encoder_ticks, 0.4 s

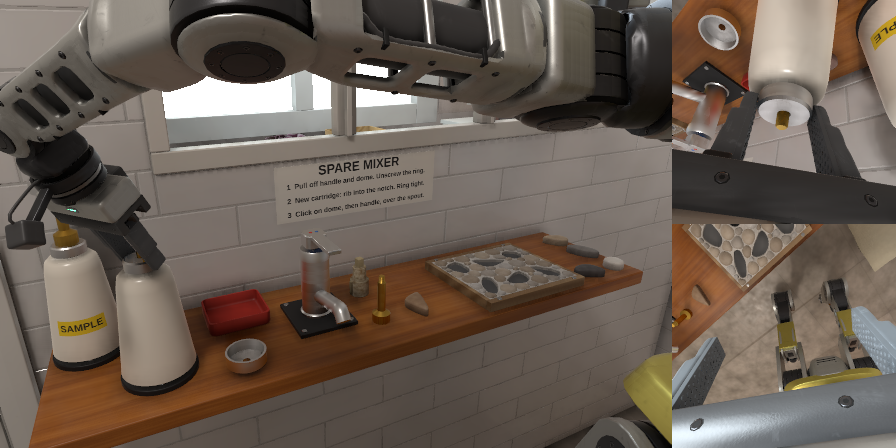R joints 117 3 -82 88 -63 99 -90, 335 67 377, 0 0 -100, 0 -100 0, 110. L joints 69 123 -97 66 -38 72 -94, 125 693 179, 44 -19 -88, 41 91 0, 44. Torso joints 401. Base. Camera -394 412 406, 94 5 -34, 5 -100 -2
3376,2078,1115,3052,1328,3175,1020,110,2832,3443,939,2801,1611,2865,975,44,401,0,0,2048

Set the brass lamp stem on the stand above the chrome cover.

3376,2078,1115,3052,1328,3175,1020,110,2829,3446,944,2805,1610,2866,978,58,401,0,0,2048
